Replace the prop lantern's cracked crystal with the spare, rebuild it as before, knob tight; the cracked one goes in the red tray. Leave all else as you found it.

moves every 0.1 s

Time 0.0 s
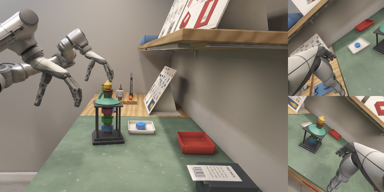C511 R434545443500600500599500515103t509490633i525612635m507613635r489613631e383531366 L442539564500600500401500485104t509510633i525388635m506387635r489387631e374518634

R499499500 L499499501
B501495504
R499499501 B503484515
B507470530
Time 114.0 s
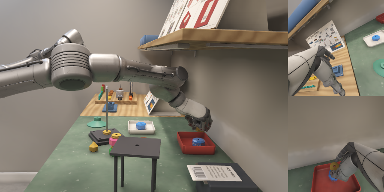C511 R558573478525585547588500453017t515527634i517574635m507547573r489545564e455514412 L432539582500600500409500460073t509510633i516388634m506453582r489457577e339520619

Lm500500498r500500495
hold
Lr500499497
hold
Lt500497501i500503501
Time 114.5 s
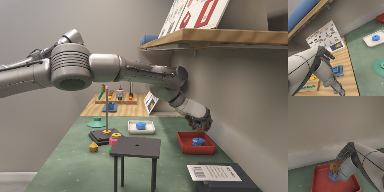C511 R558573478525585547588500453017t515527634i517574635m507547573r489545564e455514412 L432539582500600500409500460073t509510633i516388634m506453580r489456571e339520619

L504503494499498499500t501494501i500509502
L510508487497494498500t501491500i500512501
R499499500 L519514478495490497500t502490500i500512500
L527519471493487496500t502490500i500510500
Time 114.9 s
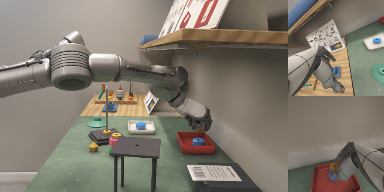C511 R558572478525585547588500453017t515527634i517574635m507547573r489545564e455514412 L437543577503600496412500452058t510501634i516401636m506453580r489456571e345522618

L531522467492485495500t502490500i500509500
L533523465492484493500t502490500i500505500
L533523465492485492500t501496500i500504500
L532523465493485492500t501497500
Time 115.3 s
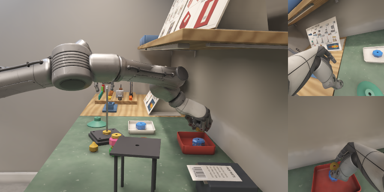C511 R558572478525585547588500453017t515527634i517574635m507547573r489545564e455514412 L451551565512598487424501435043t512490634i516409635m506453580r489456571e363530611

L533523465493484492500t500496500i500506500m500500499e540520475
L533523466493484492500t500501500i500499500m501500500e539519471
L534523466493485492500t500501500i500501500e537522470
L533524466494485491500t500501500i500498500e536524466
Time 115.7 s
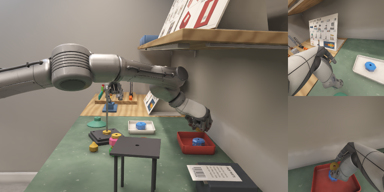C511 R558573478525585547588500453017t515527634i517574635m507547573r489545564e455514412 L467561550526595481441500419040t512488634i516411636m507453580r489456571e380538600

R498498500 L532525468495484491500t500499500m499500500e532525465
L531526469495484491500m499500500e530524463
L527524473496486491500
L522519479497489492500
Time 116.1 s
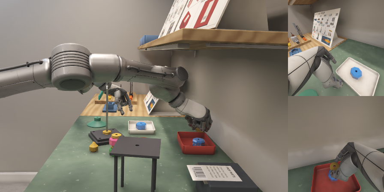C511 R558573478525585547588500453017t515527634i517574635m507547573r489545564e455514412 L483573536544588482463500407040t512488634i516411636m506453580r489456571e393548585

L515512486498492494500
L508508491499495496500
L504504496499497498500
hold
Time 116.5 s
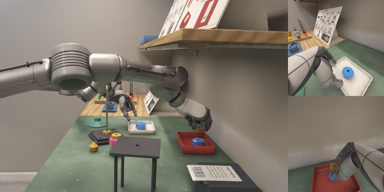C511 R558572478525584547588500453017t515527634i517574635m507547573r489545564e455514412 L489577531550585485471500404040t512488634i516411636m506453580r489456571e398552578

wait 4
L499499501
hold
hold
L505503500500501499500
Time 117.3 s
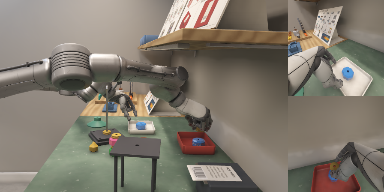C511 R558572478525585547588500453017t515527634i517574635m507547573r489545564e455514412 L489577531550585485471500404040t512488634i516411636m506453580r489456571e397552578

L512508498
L515513495500501500500
L516515494i500501500
L514513495500501499500t500497500i500505500e506503488
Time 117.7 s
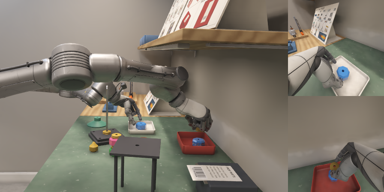C511 R558573478525585547588500453017t515527634i517574635m507547573r489545564e455514412 L496583530550585484470500405040t512488634i516411636m506453580r489456571e400554574

L510510497
L506506498500500499500i500505500
L504504498t500498500i500505500
L502501499i500505500
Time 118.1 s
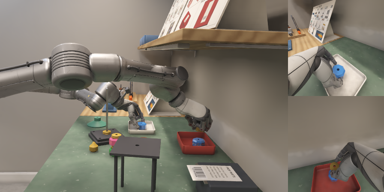C511 R558572478525585547588500453017t515527634i517574635m507547573r489545564e455514412 L500586528551585484470500405035t513486634i516417636m506453580r489456571e401555571

Lt500498500i500505500
Lt501497500i500506500
Lt501496500i500506500
Lt501496500i500506500
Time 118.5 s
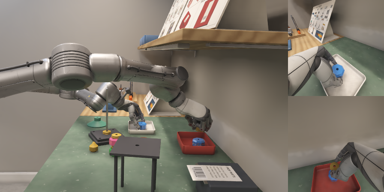C511 R558572478525585547588500453017t515527634i517574635m507547573r489545564e455514412 L500587528551585484470500405030t513484634i516422636m506453580r489456571e401555571

Lt500497500i500504499
Lt500491499i501509498m500500497r500500498
Lt501485498i502514496r500500497
Lt501485498m500500496r500500497
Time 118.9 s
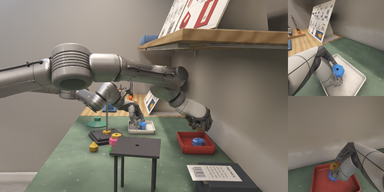C511 R558572478525585547588500453017t515527634i517574635m507547573r489545564e455514412 L500587528551585484470500405028t513483634i517424635m506453578r489456570e401555571

L499491500t501484498i501515497m500500497r500500497
L498481500t501484498m500500497r500500497
L496472501500501500500t501484498m500500497r500500497
L492466502500503500500t501484498m500500497r500500497
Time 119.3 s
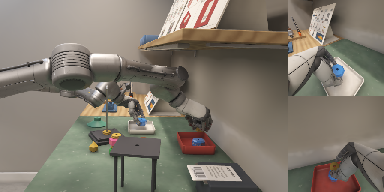C511 R558573478525584547588500453017t515527634i517574635m507547573r489545564e455514412 L500580528551585484469500405028t513483634i516424636m507453574r489456566e401552572

L482462504500507500500t501484497m500500497r500499497e493480518
L471460504500511500500t501484497m500500497r500499497e486481528
L464459502500513500500t501484497m500500497r500499497e483482530
L462460498500513500500t500485498m500499497r500499498e485482526
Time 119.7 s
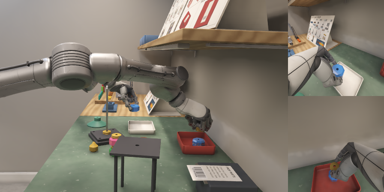C511 R558572478525585547588500453017t515527634i517574635m507547573r489545564e455514412 L489564529549584477456501410027t513482634i516424636m507453570r489455562e396543582

L463461490500511501500t500485498e489483515
L465462483500508501500t500485498r500498499e495480507
L467462477500505501500t500485498m500499499e500476499
L468463474500504501500t500485498e499461496
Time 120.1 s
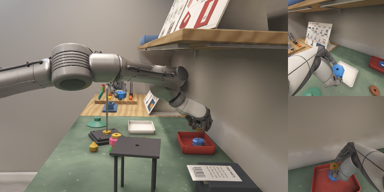C511 R558572478525585547588500453017t515527634i517574635m507547573r489545564e455514412 L474548522545584472446501416028t513482634i516424636m507452568r489453560e393534586

L469463471t500485497e497448493
L470464471500502501500t500485497e495445490
L473468472500502501500t500485497e495453488
L477474475500503501500t500485498e497467488
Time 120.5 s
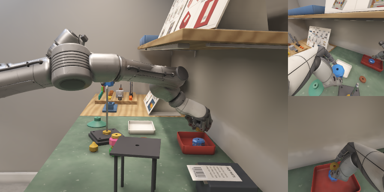C511 R558572478525584547588500453017t515527634i517574635m507547573r489545564e455514412 L463533509544584470443501418028t513482634i516424636m507451568r489453560e391512582

L483481480499503501500t500485498e497475490
L489488485499503500500t500485498e495478494
L494494489500504500500t500485498e497487496
L496497491500504501500t500485498
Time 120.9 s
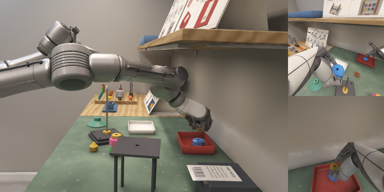C511 R558572478525585547588500453017t515527634i517574635m507547573r489545564e455514412 L458528502543584468440501420029t513482634i516424636m507451568r489453560e390503578

L498498495t500485498
L499499498500501500500t499485498
Lt499485498
Lt499485498
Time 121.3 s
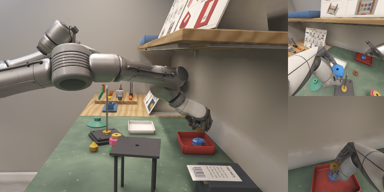C511 R558572478525585547588500453017t515527634i517574635m507547573r489545564e455514412 L458528500541585467437500422029t513482634i516424636m507451568r489453560e390503578

Lt499485498
Lt499485498
L500499500t499485498
L505500495t499484498
L511500489t499484498
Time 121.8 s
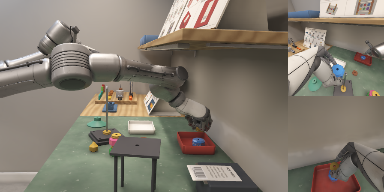C511 R558572478525585547588500453017t515527634i517574635m507547573r489545564e455514412 L459528499541585467437500422029t513482634i516424636m507451568r489453560e391503577

L515501486t499485497
L515502487t499485497
L510503492t499485497
L504504496t499485498
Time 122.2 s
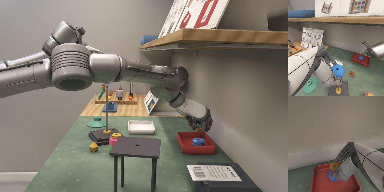C511 R558573477525584547588500453017t515527634i517574635m507547573r489545564e455514412 L466529494541585467437500422029t513482634i516424636m507451568r489453560e395504571

L500506499t499485498
L499508500t499485498
L499510500t499485498
L499511500t499485498
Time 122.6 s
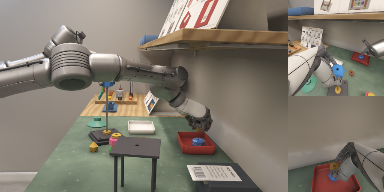C511 R558572478525584547588500453017t515527634i517574635m507547573r489545564e455514412 L466534493541585467437500422029t513483634i516424636m507451568r489453560e396506570

L499516501500500499500t498484498
L498523501t498484497e503514504
L499532501t498484497e504518504
L499539501t498484497e505523505
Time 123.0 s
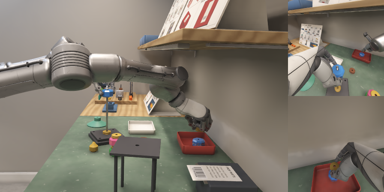C511 R558572478525584547588500453017t515527634i517574635m507547573r489545564e455514412 L466545493542585467437501422029t513483634i516425636m507451568r489453560e397512572

L499543501t498484498
L499543501t498484498
L498543500t498484498
L498541500t498483497e504526502
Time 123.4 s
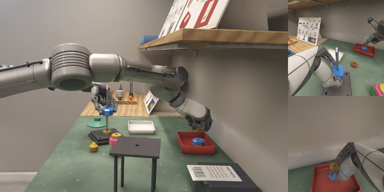C511 R558573478525585547588500453017t515527634i517574635m507547573r489545564e455514412 L466564493542585467437501422029t513483634i516425636m507451568r489453560e400524573

L499536501t498484497e503523501
L498530501t498484497i503514496e502521502
L498523501t498484498e501515502
L499516500t498484497e501512501
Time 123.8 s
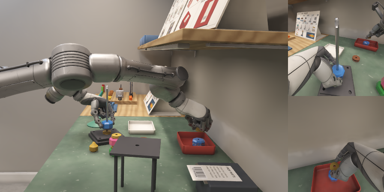C511 R558573478525585547588500453017t515527634i517574635m507547573r489545564e455514412 L466577493542585467437501422029t513483634i517425635m507451568r489453560e401531573

L499510500t498484498e501509500
L499507501t498488499i500510498
L499504501t499496500i500504500
Lt500501500i500499500
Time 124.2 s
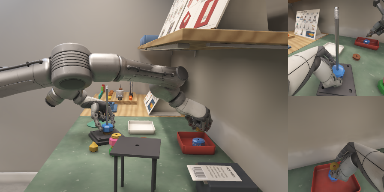C511 R558572478525584547588500453017t515527634i517574635m507547573r489545564e455514412 L466579493542585467437501422030t513484634i517424636m507451568r489453560e401534573

L499501500
Lt500501500
Lt500501500i500499500
Lt499503500i500497500
Lt499506500i500490500m500501504r500501503
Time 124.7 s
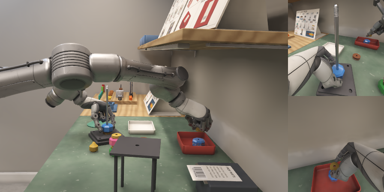C511 R558573478525585547588500453017t515527634i517574635m507547573r489545564e455514412 L466580493542585467437501422032t513485634i517423635m507451568r489453560e401534573

Li500488500m500502507r500503506
Lt499503500i499491500m500502508r500503507
Lt500499500m500501508r500502507
R497499500 L498498502t500498500r500501505
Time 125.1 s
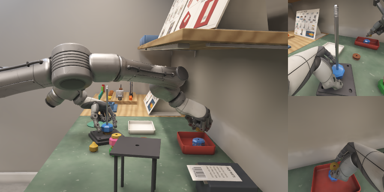C511 R558572478525585547588500453017t515527634i517574635m507547573r489545564e455514412 L466580493542585467437501422042t512491634i517411635m507454576r489456568e401534573

R488499501500498500500 L492492506t501497500m500499504
R476499502500496500500 L486484511
R462498502500493500500 L483478517500501500500t500499500r500500501
R452498503500491500500 L484476522500503500500
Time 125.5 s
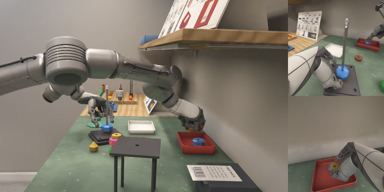C511 R549573478523584549591500458017t515527634i517574635m507547573r489545564e452509405 L462574497542584467437501422040t512488634i516411635m507453580r489457571e398531578

R447497504499490501500e486481475 L491478529500504500500e479486530
R447494505499490501500e485482477 L499481534500505500500e476488534
R448486506500490501500e485483477 L506483543500505501500e470493537
R451479506500491501500 L511484550500506501500e466495537
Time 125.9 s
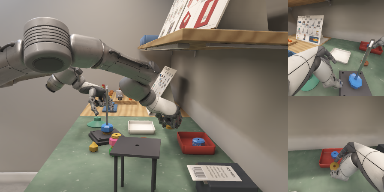C511 R527570479516584551596499471017t515527634i517574635m507547573r489545564e446500393 L460566512539585464432501427040t512488634i516411635m507453580r489457571e387526592

R453472506499492501500 L514485553500506500500e464497536
R456467507499492501500 L515486554499506499500e465499531
R460462508500493501500 L515487554499506499500e467498526
R463460508500494501500 L515488553500505500500
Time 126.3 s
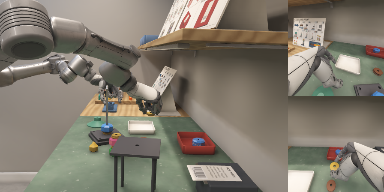C511 R510559481511585552598499481017t515527634i517574635m507547573r489545564e438492384 L466561532536585461426500433040t512488634i516411635m507453580r489457571e371524605

R463458508500494501500 L516488554500505500500
R464458508500494501500 L516488554500506499500
R464457509500494501500 L516488553500506499500
R464459509500494501500 L514488550500506499500
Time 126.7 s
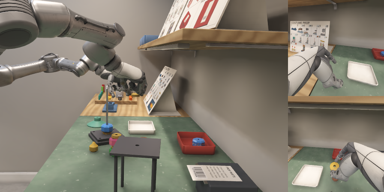C511 R492540484506585553599499489017t515527634i517574635m507547573r489545564e432487379 L473556558532585457420500441040t512488634i516411635m507453580r489457571e360523612

R464464509500495501500e488487497 L512490543500506499500e489495505
R465469509500495501500 L509493535500506500500
R467478509499494501500 L505495524500505500500
R469489509499494500500 L502497514500504499500
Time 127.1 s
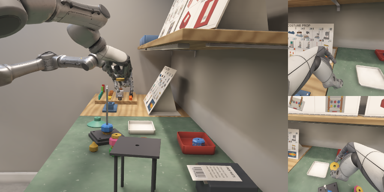C511 R478527487502585553600500497017t515527634i517574635m507547573r489545564e427482377 L476553573527584454414500448040t512488634i516411635m507453580r489457571e356521613

R472500509500495500500 L501499507
R476508509501496501500
R482508506500497501500 L499499499
R489505504500498500500
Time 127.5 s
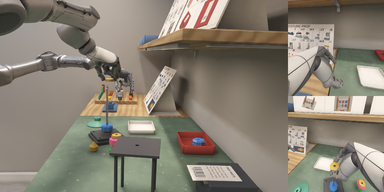C511 R468529491499585553600500503017t515527634i517574635m507547573r489545564e426481377 L477552575527584454413500450040t512488634i516411635m507453580r489457571e355522614

R494502502
hold
hold
hold
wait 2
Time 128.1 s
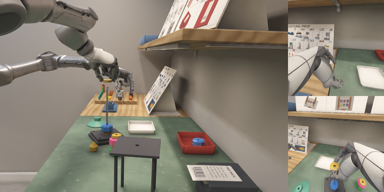C511 R466530491498585553600500503017t515527634i517574635m507547573r489545564e426481377 L477552575527584454413500450040t512488634i516411635m507453580r489457571e355522614

L500500498
hold
L499499499
hold
hold
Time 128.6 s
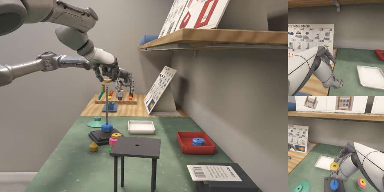C511 R466530491498585553600500503017t515527634i517574635m507547573r489545564e426481377 L477553575527584454413500450040t512488634i516411635m507453580r489457571e356522614

R498504499
R498508499
R499509499
R499510499e502500503
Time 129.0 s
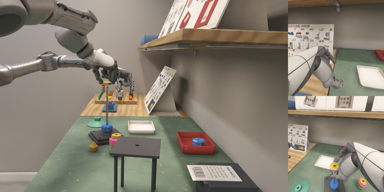C511 R466533491498585553600500503017t515527634i517574635m507547573r489545564e427482377 L477553575527584454413500450040t512488634i516411635m507453580r489457571e356522614

R499511500
R498513500
R499522499
R499531499
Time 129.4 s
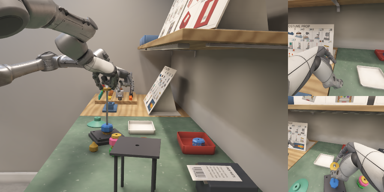C511 R466538491499585553600500503017t515527634i517574635m507547573r489545564e428483378 L477552575527584454413500450040t512488634i516411635m507453580r489457571e356522614

R499537500
R499539500e512507510
R499540499e512508511
R499539499e514510511
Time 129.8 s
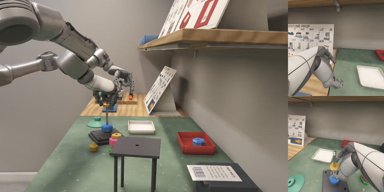C511 R466557491498585553600500504017t515527634i517574635m507547573r489545564e433486381 L477553575527584454413500450040t512488634i516411635m507453580r489457571e356522614

R499534500e514511511
R499528500e512510510
R498521499
R498514499
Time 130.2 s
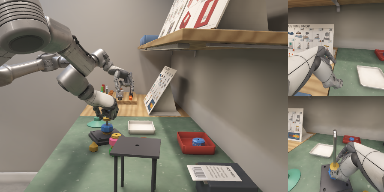C511 R466570491498585553600500504017t515527634i517574635m507547573r489545564e437491385 L477553575527584454413500450040t512488634i516411635m507453580r489457571e356522614

R499510499500500500500
R500507500t500504499i500496499m500500499
R499504500t500501500i500499500
R499501500t500499500i500501500m500500501
